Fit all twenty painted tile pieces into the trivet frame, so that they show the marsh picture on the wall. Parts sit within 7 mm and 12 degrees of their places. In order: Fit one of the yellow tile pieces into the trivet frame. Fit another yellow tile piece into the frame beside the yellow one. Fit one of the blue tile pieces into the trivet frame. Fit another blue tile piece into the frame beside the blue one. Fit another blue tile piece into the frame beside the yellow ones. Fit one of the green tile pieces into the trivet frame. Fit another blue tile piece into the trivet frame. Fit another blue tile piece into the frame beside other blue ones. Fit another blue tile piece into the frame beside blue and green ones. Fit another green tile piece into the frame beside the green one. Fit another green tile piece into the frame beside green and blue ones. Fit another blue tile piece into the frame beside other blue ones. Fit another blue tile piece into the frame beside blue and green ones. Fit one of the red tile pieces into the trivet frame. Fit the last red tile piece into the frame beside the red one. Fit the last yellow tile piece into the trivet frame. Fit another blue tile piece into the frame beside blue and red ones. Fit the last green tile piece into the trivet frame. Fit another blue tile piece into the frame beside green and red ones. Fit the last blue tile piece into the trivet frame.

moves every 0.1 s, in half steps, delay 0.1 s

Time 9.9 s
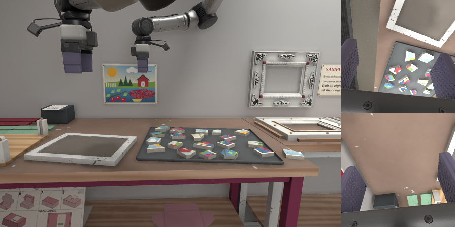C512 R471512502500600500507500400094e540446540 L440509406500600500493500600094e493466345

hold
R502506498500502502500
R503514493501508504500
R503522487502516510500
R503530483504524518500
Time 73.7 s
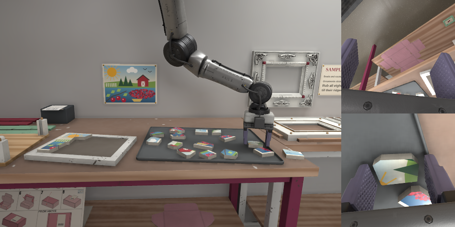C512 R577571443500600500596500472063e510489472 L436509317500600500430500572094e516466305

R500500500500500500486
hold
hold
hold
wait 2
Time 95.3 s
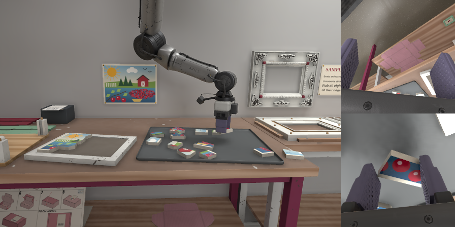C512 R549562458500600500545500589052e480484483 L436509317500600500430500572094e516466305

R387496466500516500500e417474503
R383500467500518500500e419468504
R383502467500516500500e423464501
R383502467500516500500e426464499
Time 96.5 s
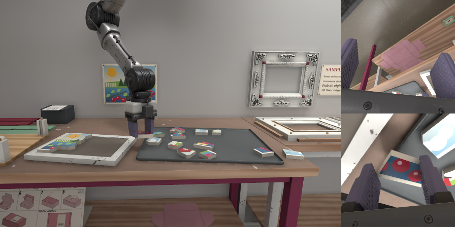C512 R473561435500600500575500566052e436461482 L436509317500600500430500572094e516466305

R383500467500518500500
R383500467500518500500
R385500466500518500500
R383500467500516502500e468482472
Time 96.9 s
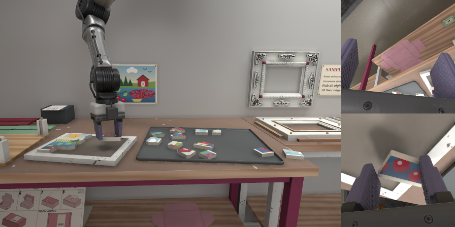C512 R448561427500600500583500555052e428455479 L436509317500600500430500572094e516466305

R387500468500516502500
R394500469500518500500
R411502473500516500500
R428506478500514500500
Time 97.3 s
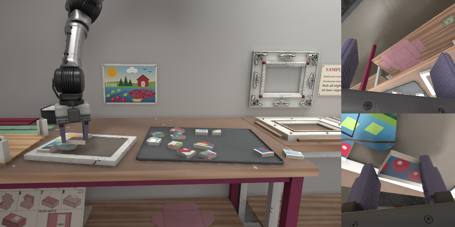C512 R423562420500600500590500544052e422452473 L436509317500600500430500572094e516466305

R454514487500510500500
R476516493
R491512498500502500500
hold
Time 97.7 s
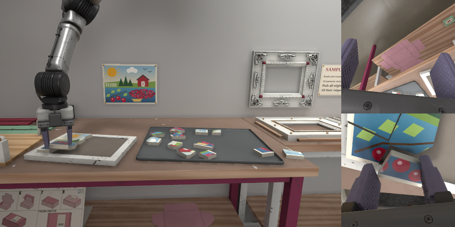C512 R415564418500600500592500538052e421454468 L436509317500600500430500572094e516466305

hold
hold
R500504502
R500508502
R500510502
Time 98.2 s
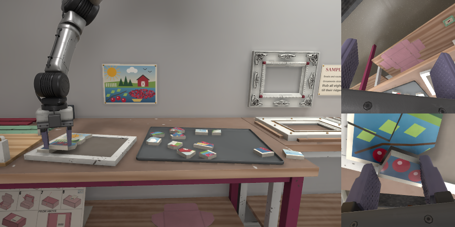C512 R415565418500600500593500538052e421454468 L436509317500600500430500572094e516466305

R500510502
R498510502
R498508502
hold
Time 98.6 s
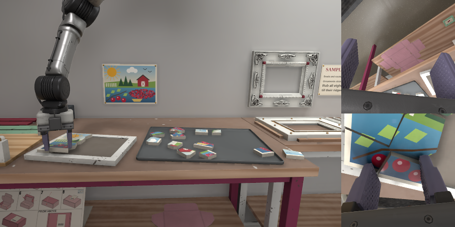C512 R414567418500600500593500538052e421456467 L436509317500600500430500572094e516466305

hold
R500500500
hold
R500500500500498500505
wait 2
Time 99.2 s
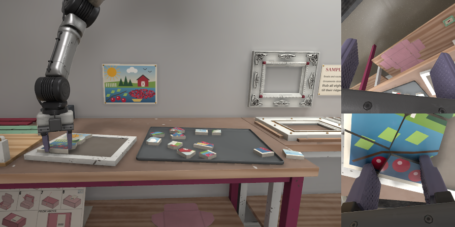C512 R414568418500600500592500539052e421456467 L436509317500600500430500572094e516466305

hold
hold
hold
R504488501
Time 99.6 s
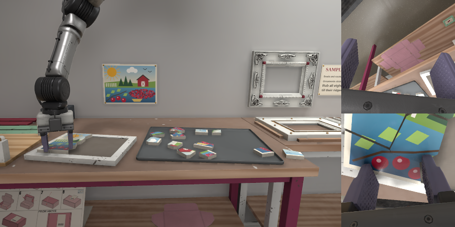C512 R414568418500600500592500539057e421456467 L436509317500600500430500572094e516466305

R511476504500502500500
R531474514500504500500
R554482526500506500500
R578490533500512500500
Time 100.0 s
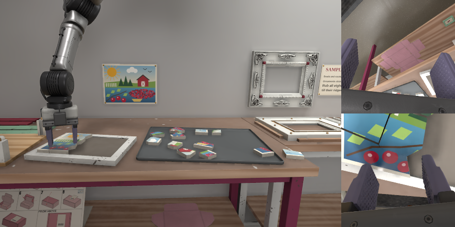C512 R419563420500600500593500537057e421453470 L436509317500600500430500572094e516466305

R594496538500518500500
R603500542500522500500
R607502544500526500500
R607502544500528500500
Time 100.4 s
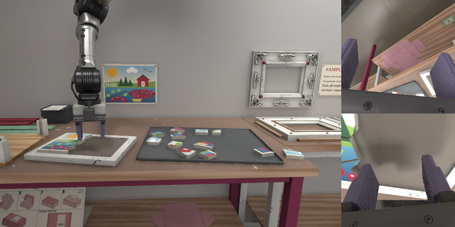C512 R440562429500600500597500523057e426453479 L436509317500600500430500572094e516466305

R607500544500528500500e535512530
R607500544500526498500
R607500544500526498500
R604500542500528500500
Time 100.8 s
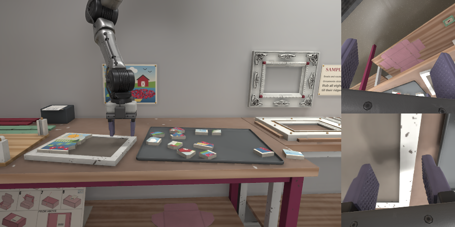C512 R463562439500600500600500503057e434456486 L436509317500600500430500572094e516466305

R596502540500528500500
R578508533500524500500
R561514526500520500500
R538522515500514500500
